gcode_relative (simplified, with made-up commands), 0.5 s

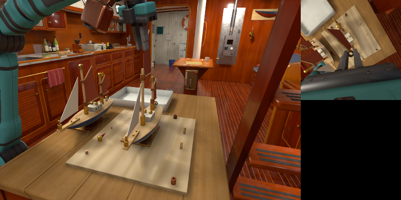R 761 -17 1191, 12 23 -97, 88 -47 -1, 16. Base. Camera 895 -596 1224, -17 92 -35, 98 18 2

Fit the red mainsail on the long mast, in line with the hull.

G91 G1 X0.3 Y-0.3 Z-77.6 A0.0 B0.0 C0.0 S10.2
